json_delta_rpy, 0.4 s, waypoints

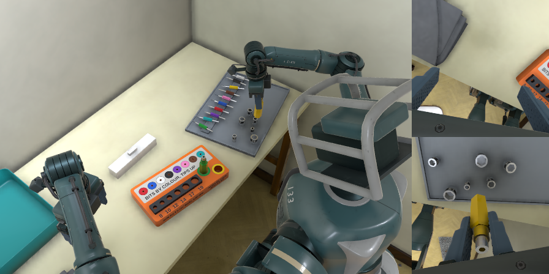R 425 -341 149, -16 -8 -98, 46 -89 0, 23. L 490 351 251, 0 0 -100, 26 -97 0, 110. Base. Camera 7 534 1060, 39 -53 -76, -80 -60 1

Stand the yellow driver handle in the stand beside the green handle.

{"right": {"position": {"x": -3.5, "y": 148.3, "z": 8.7}, "rotation": {"roll": -0.1, "pitch": -0.2, "yaw": 2.8}, "grip": 0.00}, "left": {"position": {"x": -0.1, "y": 0.0, "z": 0.0}}, "base": {"forward": -0.2, "left": 0.2, "turn_left": 0.0}}
